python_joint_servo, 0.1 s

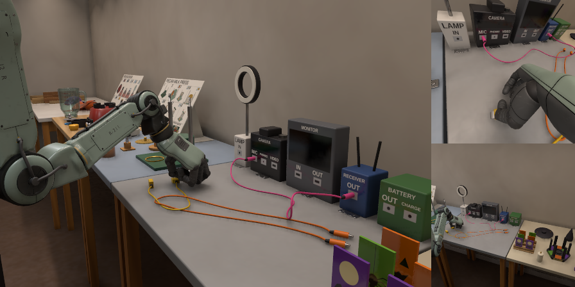R joints -64 -2 116 -18 -88 74, 317 404 7, -16 35 -92, 98 -7 -20, 7, tips 22 37 129, 24 75 131, 8 52 90, -13 48 79. Torso joints 629. Base. Camera 581 -569 346, -17 96 -22, 98 18 -2
arm.servo_j([-1.122, -0.040, 2.021, -0.315, -1.537, 1.283])
arm.gripper.move(0.007)
arm.move_thumb(0.022, 0.037, 0.129)
arm.move_index(0.024, 0.075, 0.131)
arm.move_middle(0.008, 0.052, 0.090)
arm.move_ring(-0.013, 0.048, 0.079)
torso.move(0.629)
base.move(0.000, 0.000, 0.000)

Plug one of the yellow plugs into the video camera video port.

arm.servo_j([-1.123, -0.040, 2.022, -0.317, -1.537, 1.284])
arm.move_thumb(0.023, 0.037, 0.129)
arm.move_ring(-0.013, 0.049, 0.080)
